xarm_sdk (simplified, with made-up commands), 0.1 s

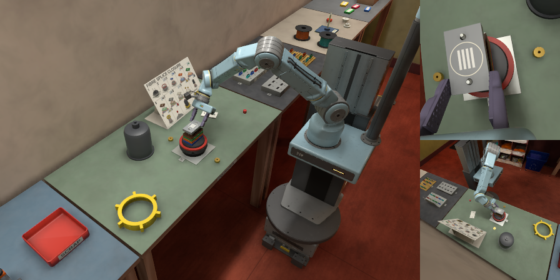R 412 -487 146, 68 0 -73, 0 -100 0, 49. Camera 1303 264 1040, -61 -45 -66, -60 80 0
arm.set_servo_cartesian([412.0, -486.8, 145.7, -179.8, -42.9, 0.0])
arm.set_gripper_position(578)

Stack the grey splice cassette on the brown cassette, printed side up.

arm.set_servo_cartesian([411.2, -486.7, 134.5, -179.8, -43.0, 0.0])
arm.set_gripper_position(478)
